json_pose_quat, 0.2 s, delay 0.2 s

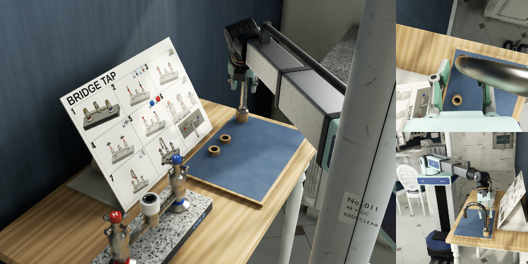R 689 603 135, 48 15 -86, 26 -97 -2, 45. Camera -357 144 724, 72 42 -55, 51 -86 0
{"arm": {"position": [0.689, 0.603, 0.135], "rotation": [0.044, -0.958, -0.123, -0.257], "gripper": 0.045}}

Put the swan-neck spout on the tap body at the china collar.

{"arm": {"position": [0.699, 0.605, 0.117], "rotation": [0.042, -0.958, -0.121, -0.257]}}
